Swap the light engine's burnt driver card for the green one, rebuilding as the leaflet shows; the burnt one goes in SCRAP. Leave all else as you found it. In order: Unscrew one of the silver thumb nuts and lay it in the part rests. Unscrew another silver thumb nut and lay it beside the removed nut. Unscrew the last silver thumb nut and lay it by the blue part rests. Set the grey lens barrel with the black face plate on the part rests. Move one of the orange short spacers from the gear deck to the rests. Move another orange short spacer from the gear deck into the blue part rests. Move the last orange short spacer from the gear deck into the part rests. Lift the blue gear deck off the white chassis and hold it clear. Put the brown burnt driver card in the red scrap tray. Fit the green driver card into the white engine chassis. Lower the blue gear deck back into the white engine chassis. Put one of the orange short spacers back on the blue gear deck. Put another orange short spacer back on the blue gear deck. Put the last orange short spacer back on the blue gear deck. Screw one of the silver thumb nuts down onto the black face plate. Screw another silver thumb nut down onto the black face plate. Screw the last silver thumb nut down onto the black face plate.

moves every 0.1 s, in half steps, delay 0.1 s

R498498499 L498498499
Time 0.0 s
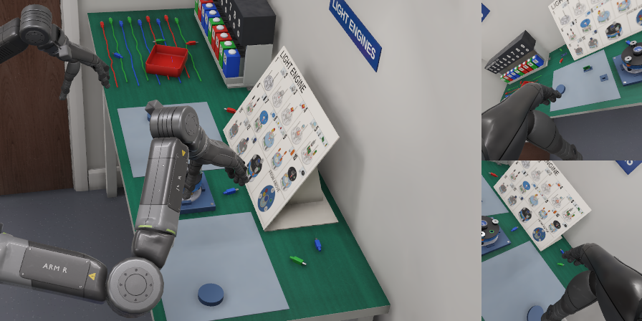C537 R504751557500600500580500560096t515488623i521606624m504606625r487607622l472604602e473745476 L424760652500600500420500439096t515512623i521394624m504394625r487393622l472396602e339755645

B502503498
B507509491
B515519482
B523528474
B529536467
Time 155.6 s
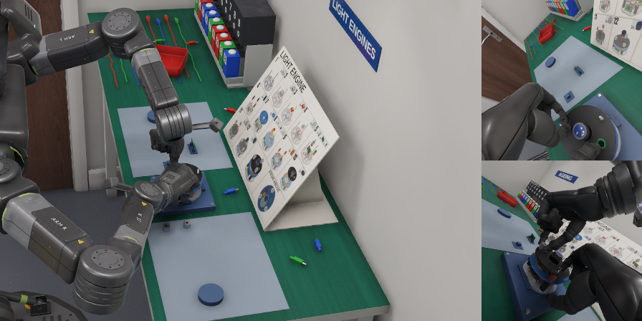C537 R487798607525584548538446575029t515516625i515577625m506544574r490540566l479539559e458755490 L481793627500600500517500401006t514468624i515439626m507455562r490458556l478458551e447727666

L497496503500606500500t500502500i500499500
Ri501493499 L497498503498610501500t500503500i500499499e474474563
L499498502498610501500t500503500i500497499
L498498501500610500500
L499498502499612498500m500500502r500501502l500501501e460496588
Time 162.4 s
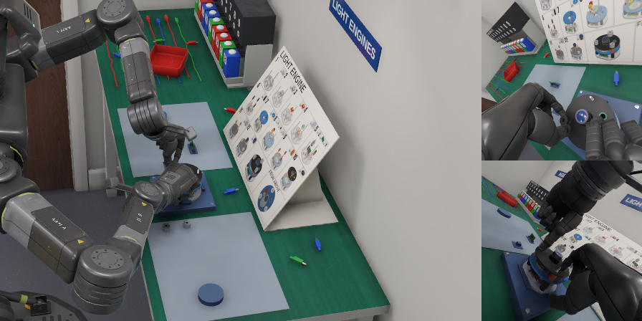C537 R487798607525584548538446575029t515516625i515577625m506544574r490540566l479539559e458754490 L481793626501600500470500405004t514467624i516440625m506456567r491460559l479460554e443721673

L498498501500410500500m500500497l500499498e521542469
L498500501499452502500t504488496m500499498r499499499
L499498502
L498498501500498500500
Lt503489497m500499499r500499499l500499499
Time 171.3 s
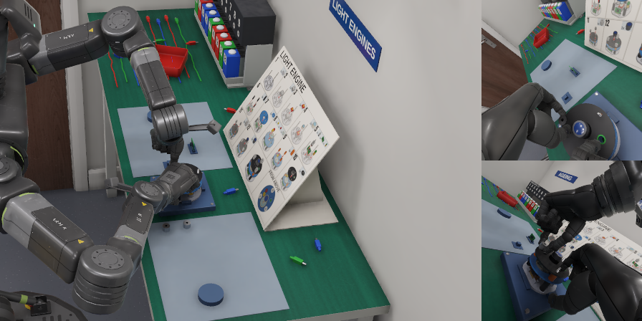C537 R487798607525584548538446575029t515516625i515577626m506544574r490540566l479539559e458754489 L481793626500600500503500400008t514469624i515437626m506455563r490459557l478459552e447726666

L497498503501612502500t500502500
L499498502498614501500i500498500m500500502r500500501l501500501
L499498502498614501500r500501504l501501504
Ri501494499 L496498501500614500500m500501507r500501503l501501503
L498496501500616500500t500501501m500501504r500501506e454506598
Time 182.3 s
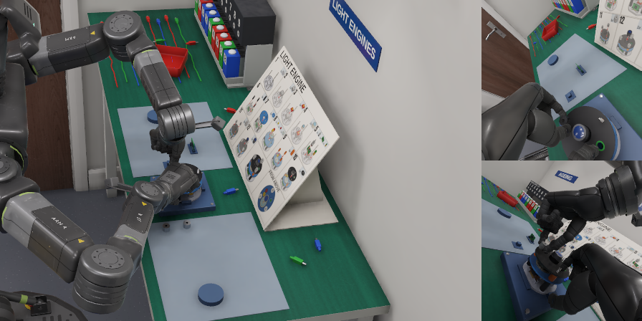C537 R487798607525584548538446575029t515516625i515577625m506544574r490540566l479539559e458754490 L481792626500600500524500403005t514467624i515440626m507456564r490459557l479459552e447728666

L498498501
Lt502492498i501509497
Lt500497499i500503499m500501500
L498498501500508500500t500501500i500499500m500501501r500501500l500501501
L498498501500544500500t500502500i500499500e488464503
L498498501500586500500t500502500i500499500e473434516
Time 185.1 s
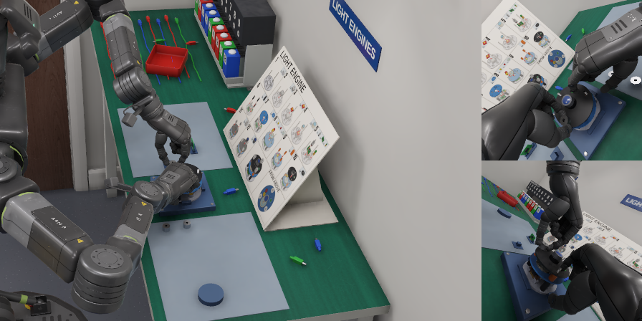C537 R487798607525584548538446575029t515516625i515577625m506544574r490540566l479539559e458754489 L481793627500600500400500509005t515468624i516440625m506456572r490460564l479461557e429722702

L498498501499384498500t501490497i501510497m500500497r500500497l501499498
Ri501494500 L498498501502384499500m500500497l500500498e548492397
L498498501500384500500m500500497r500500497l500500498
L498498501500382500500m500500497l500500498e536506407
Ri501494500 L498498501500380500500
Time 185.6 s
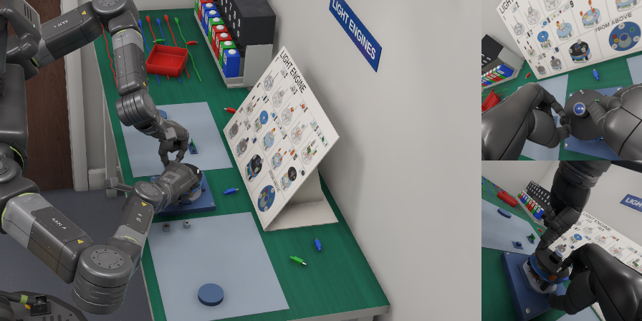C537 R487798607524584548538446575029t515516625i515577625m506544574r490540566l479539559e458754489 L481792626500600500437500422005t514468624i516440625m506456568r490460560l479460554e440718680

L498500501500382500500m500500497r500499497l500499498e525516425
L498500499500382500500e528548451
L498498501500408500500e527566478
L498500501499450502500t503491498m500499498r500499499l500499499
hold
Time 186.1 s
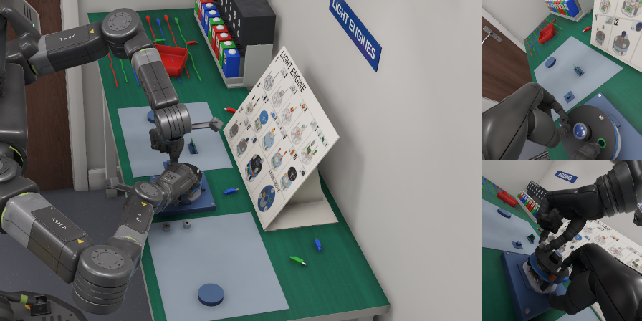C537 R487798607525584548538446575029t515516625i515577626m506544574r490540566l479539559e458754490 L481792626500600500522500402005t514467624i516440625m507456564r490459557l478459552e447727666

L498498501
Lr499498499
Lt501493498i501508497r500499499
Lt500498499i500503499r500501500
Ri500494499 L498498501499508498500t500501500i500499500
L498498501499544498500t500501500i500499500e485452500
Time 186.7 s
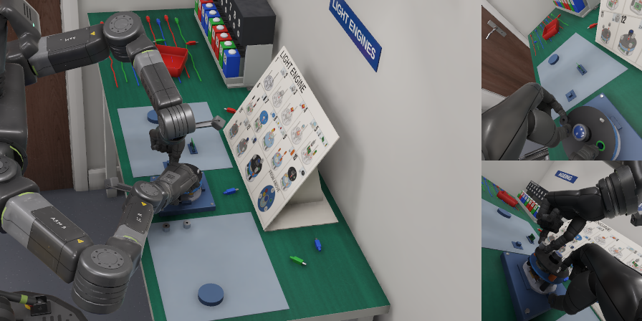C537 R487798607525584548538446575029t515516625i515577626m506544574r490540566l479539559e458754489 L481792626500600500524500403006t515468624i515439625m507455563r490458556l478458551e448729666

L499498502500586500500t500502500i500498500e472428512
L499496502500610500500t500503500i500498500
L497498503500616500500
L499498502500618500500m500500502r500500502l500501501
L498498501500618500500i500499500m500501505r500501505l500501504
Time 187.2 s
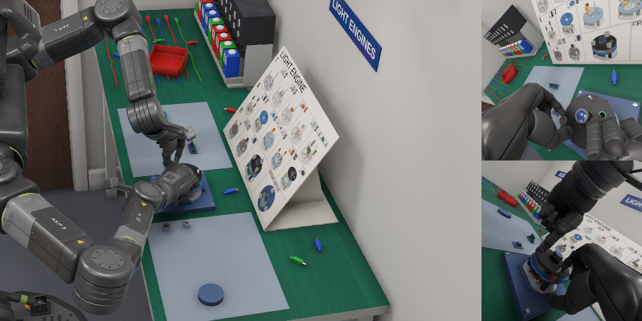C537 R487798607524584548538446575029t515516625i515577625m506544574r490540566l479539559e458754490 L481792626500600500448500414011t515471624i515436625m507455563r490459556l478458551e442719672

L498496501500616500500m500503506l500501503
L498496501500618500500t500501501i500499500m500501506l501501505e455514602
L497498503500616500500r500500502l500500503e449516599
L499500502500610500500m500499504r500500502l500500503
L499498502498570499500r500500502
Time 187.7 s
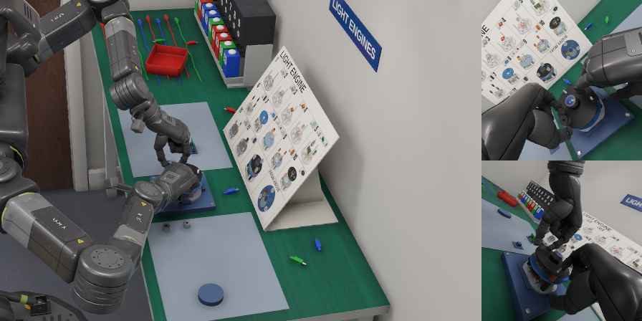C537 R487798607524584548538446575029t515516625i515577625m506544574r490540566l479539559e458754489 L480792626500600501400500498012t515472625i515434625m507457570r490460562l478460557e432720696

L501498502498530499500r500500502
Ri501494500 Lm499500502r500500502l501500501
Lr500500502
Lr500500502
Ri501493500 Lt500494500i500505500m500500501l500501501
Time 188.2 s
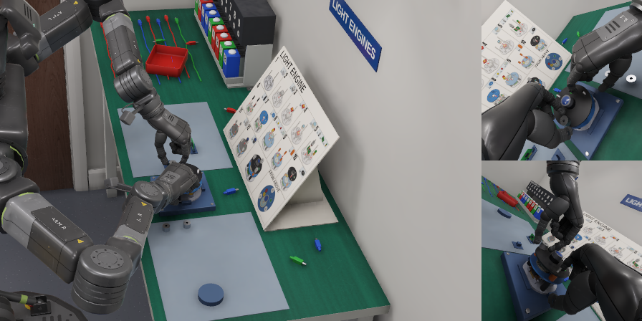C537 R487798607525584548538446575029t515516625i515577625m506544574r490540566l479539559e458754489 L481792626501600500402500521012t515472625i515434625m506457574r490460565l479460559e428723703

hold
L498500501t500494500i500505500
Lt500499499i500506500
Lt500496499i500502499
L498500501500498500500t501491498i501506498m500500499r500500499l500500499
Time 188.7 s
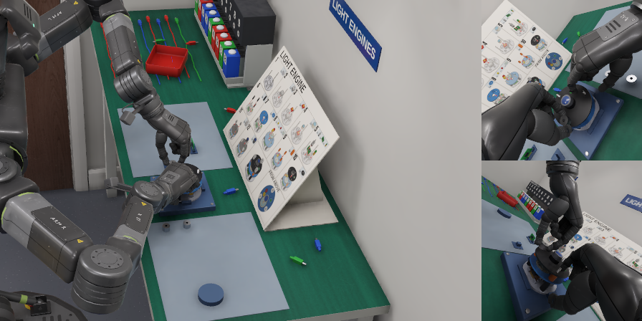C537 R487798607525584548538446575029t515516625i515577626m506544574r490540566l479539559e458754489 L481792626500600500402500520006t514469625i515439626m506457574r490460566l479461559e428723703

L496500501500474500500t502487496i502509496m500500497r500500497l501500497
L498500501501432502500t502486496i502511497e531480448
L498498501500398500500i502511496m500500497r500500497l501499497
L500498500500386500500i501512496m500500497r500500497l501500498e549478401
R498506501i501494499 L500498500500382500500m500500497l500500498
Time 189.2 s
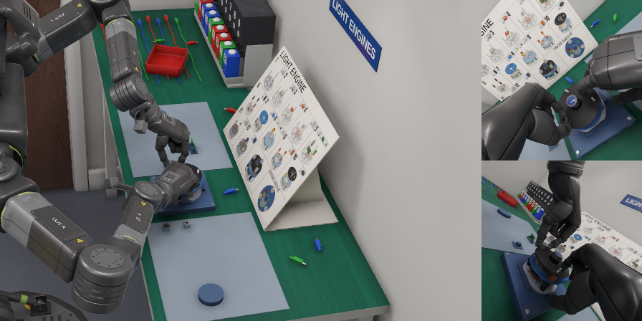C537 R487798607525584548538446575029t515516625i515577626m506544574r490540566l479539559e458754489 L480792626500600500404500473004t514467624i516439625m506457571r490460562l479460556e433720695

L498498501502380499500m500500497r500500497l500500498e543494399
L499498502502380499500
L499498502502380499500m500500497r500500497l500499498e531514417
Ri501494499 L499500502500382500500e524518429
L498498501500382500500i502511497m500500497r499499498l500499498e525538447
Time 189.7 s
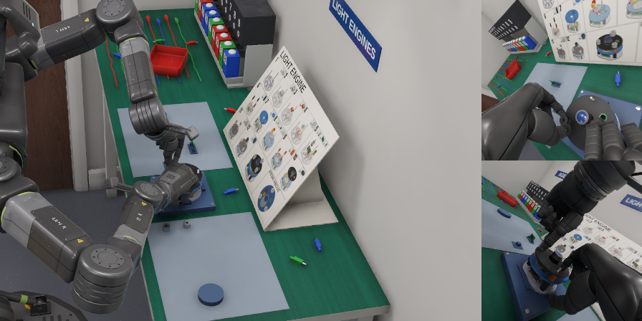C537 R487798607525584548538446575029t515516625i515577625m506544574r490540566l479539559e458754490 L481792626500600500473500404004t514467625i516440625m506456567r491460559l479460553e443720672

L498498501500406500500e524556475
L499500502501450502500m500499497l500499499
L499500502500484500500r500498499l500499499
hold
hold
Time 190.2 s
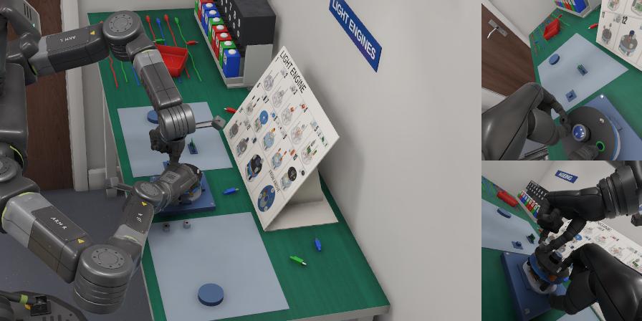C537 R487798607525584548538446575029t515516625i515577625m506544574r490540566l479539559e458754490 L481792626500600500525500403004t514467624i516439626m506455563r490458557l478458551e447728665

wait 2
Ri500494500 Lt502493498i501507498
L499498502500508500500t500499500i500501500
L498498501500546500500t500501500i500499500e487464506
L498498501500588500500t500501500i500498500e472430512
L497498503500612500500t500502500i500498500e467432532
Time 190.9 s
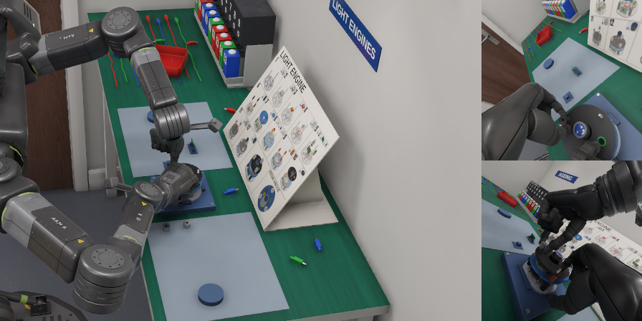C537 R487798607524584548538446575029t515516625i515577625m506544574r490540566l479539559e458754490 L481792626500600500506500400007t514468625i516438626m506455563r490458556l478458551e447726666

L497498503500616500500t500503500i500498500
L499498502500618500500t500504500i500497500
L498496501500616500500m500501503r500501502l500501502
Ri501494500 L498498501500616500500t501502500i499499500m500501505r500501504l500501503
L498498501500616500500t501500500m500502507r500501503l501502506
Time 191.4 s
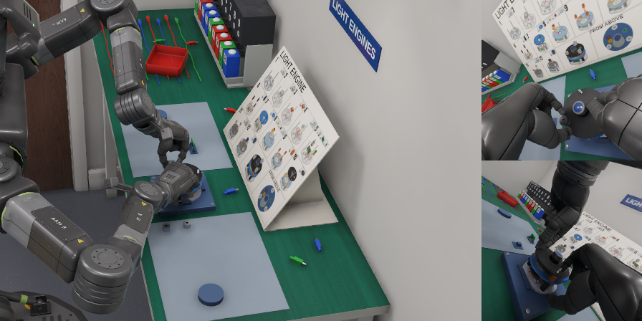C537 R487798607524584548538446575029t515516625i515577625m506544574r490540566l479539559e458754490 L481792626500600500419500442013t514473625i516434626m506456564r490458557l478459552e439717680

L499500502500618500500m500500505r500501506l500501504e450524605
L499498502500608500500m500500503l500500503
L499498502500572500500m500500502r500500504l500500502
L499498502498532501500m500500502r500500502
Lm500500502r500500502
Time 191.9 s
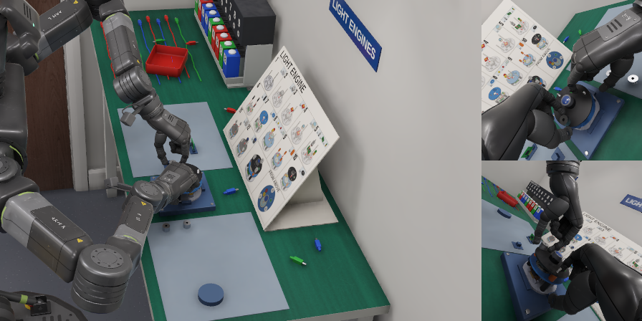C537 R487798607525584548538446575029t515516625i515576626m506544574r490540566l479539559e458754489 L480792626500600501402500520012t514472625i515434626m506457571r490460564l478460558e429722702

Ri501495499 Lm500500502l500500501
Lm500500502
Lt501494500i501507500m500499502l501501501
L498498501l501501501
Lt501494500i501508500
Lt500498499i500504499
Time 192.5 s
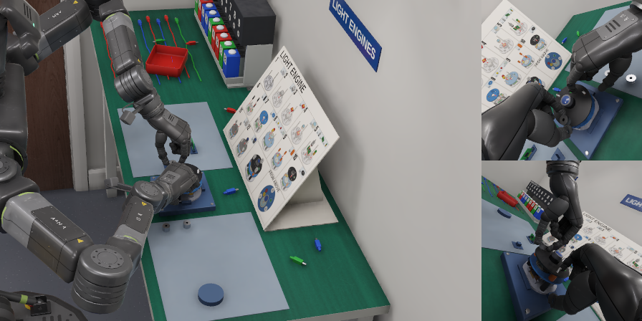C537 R487798607525584548538446575029t515516625i515577625m506544574r490540566l479539559e458754489 L480792626500600500402500521007t515469625i516438626m507457574r490460566l479461559e428722703

Lt501494498i501508497m500500499r500500499
Lt501490497i502512496m500500497r500500497l500500498
L498498501500474500500t501487496i502514495l501500497e511490480
L498498501500432500500m500500497r500500497
L498498501500398500500m500500497r500500497l501499497e545472415
L498498501500384500500m500500497r500500497
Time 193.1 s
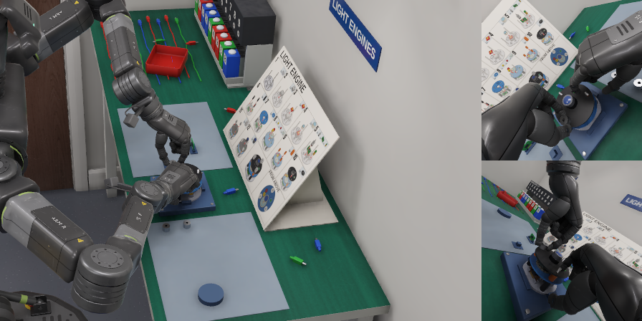C537 R487798607525584548538446575029t515516625i515577625m506544574r490540566l479539559e458754489 L481792626500600500400500501004t514467624i516440626m507456571r490460563l479461557e431721699

L498498501502382499500t503488497m500500497r500500497l500500498e546482396
L498498501502380499500i502512496m500500497r500500497l500500498
L498496501502384499500
Ri500494500 L498498501500382500500m500500497r500499498l500499498e532520421
L498498501500382500500e525518427
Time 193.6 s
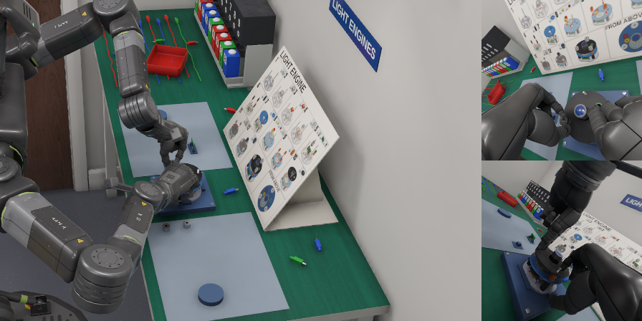C537 R487798607525584548538446575029t515516625i515577625m506544574r490540566l479539559e458754490 L481792626500600500445500417005t513468624i516440626m507456567r491460559l479460553e442718675

L498498501500382500500t504488496m500500497r499499498e529548448
L498498501500406500500e529566476
L499500502499450502500m500499498r499499499l500499499
hold
L498498501500498500500
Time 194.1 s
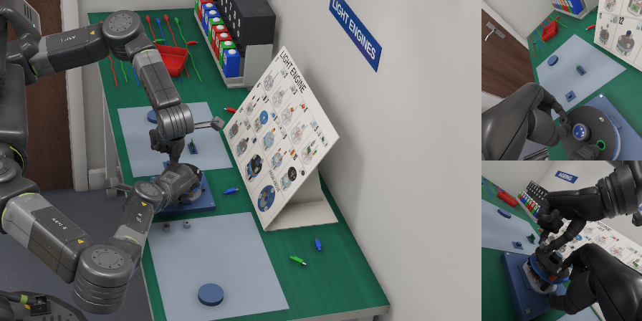C537 R487798607524584548538446575029t515516625i515577626m506544574r490540566l479539559e458754490 L481792626500600500524500403005t514467624i516440626m507456563r490459557l479459552e448729666

L498498501r500498499
hold
Lt502491497i501509497r500499500
Lt501497499i501503499r500501500
L498496501499508498500t500501500i500499500
L498496501499546498500t500501500i500499500r500501500e487462506
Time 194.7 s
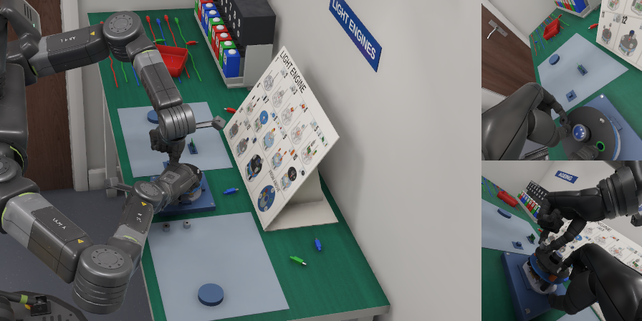C537 R487798607525584548538446575029t515516625i515577626m506544574r490540566l479539559e458754490 L481792626500600501525501403006t514468624i516439626m507455563r490457556l478458551e448729665

L498496501498588501500t500502500i499499500e473430514
L499498502500612500500t500503500i500499500
Ri501495499 L497498503500618500500t500504500i500497499
L497502503500620500500t500502500
L499496502500618500500i500497500m500500502r500501502l500501501
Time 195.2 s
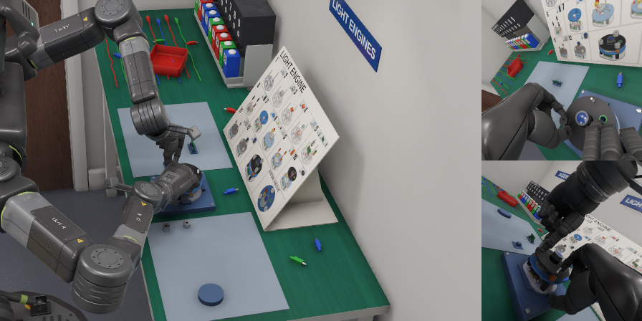C537 R487798607525584548538446575029t515516625i515577625m506544574r490540566l479539559e458754490 L481792626500600500457500410011t514471624i515436626m507455563r490458556l478459551e442718672

L498498501500618500500t501500500i500499500m500501506r500501504l500501503
Ri501495500 L498498501500618500500l500501503e453508600
L498498501500618500500m499500505r500501506l501501506
L499496502500610500500m499499504l501501504
L499496502498570499500r500500504l500500503
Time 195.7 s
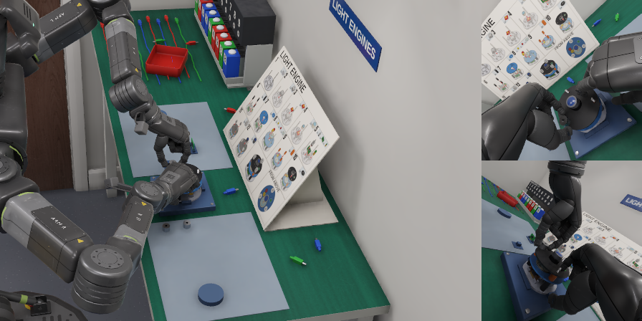C537 R487798607525584548538446575029t515516625i515577625m506544574r490540566l479539559e458754489 L480792626500600501400500490012t515472624i516434625m507456569r490460561l478460555e432719696

L499498502498530499500m500500502r500500502l500500502
Lm500500502r500500502
hold
Lm500500502
Lt500496500i499504500m500501502
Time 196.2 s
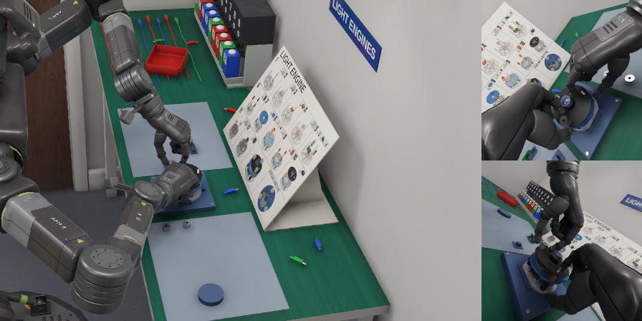C537 R487798607525584548538446575029t515516625i515577625m506544574r490540566l479539559e458754489 L480792626501600500403501522013t515472624i516434625m506456572r490460566l478461559e428723703

L499500502
Ri500494500 Lt500496500i500504500
Lt500496500i500505500
Lt500501500
Lt501500500i500501500
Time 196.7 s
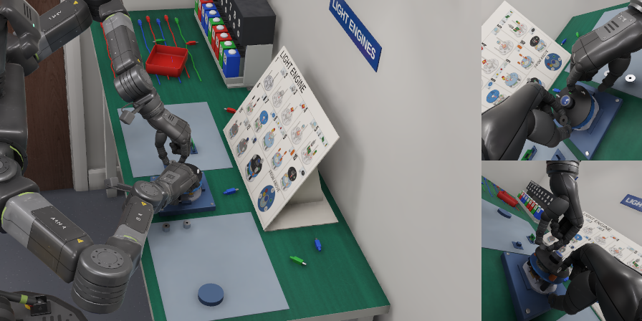C537 R487798607524584548538446575029t515516625i515577626m506544574r490540566l479539559e458754489 L481792626501600500402501522006t515468624i515438626m506456574r490460566l478461559e428723704

L498500501501478502500t501495498i501505498m500500499r500500499e509486481
L498500501501442502500t501490497i502508497m500500497r500500497l501500498
L498498501500414500500t501488497i502511497
L498498501499402498500m500500497r500500497l501500497e544480417
Ri501494499 L498498501500400500500i501510497m500500497r500500497
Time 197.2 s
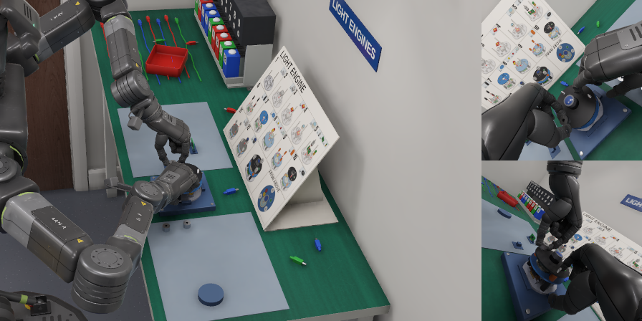C537 R487798607524584548538446575029t515516625i515577626m506544574r490540566l479539559e458754489 L481792626500600500401500490005t515467624i516440625m506456572r490460564l479461558e432720696

L498498501502400499500m500500497r500500497l500500498
L498500501502400499500m500500497r500500497l500500498e536498413
L498498501500402500500
L498498501500402500500m500500497r500499497l500499498
L498500501500402500500e522516438
